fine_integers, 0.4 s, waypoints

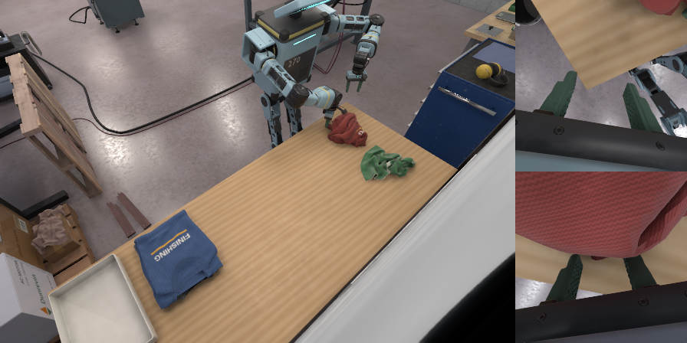R 360 26 24, 0 0 -100, 47 -88 0, 51. L 344 243 163, 7 -5 -100, -64 -77 0, 60. Base. Camera 1088 -1109 1207, -48 36 -80, 63 78 -3
36006,2565,2448,-30468,-7634,73,5054,34365,24332,16292,29276,-10643,1253,5999,0,0,0

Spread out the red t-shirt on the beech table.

35952,2511,1392,-30471,-7627,64,5054,34347,24353,16271,29276,-10636,1249,5999,-10,18,0
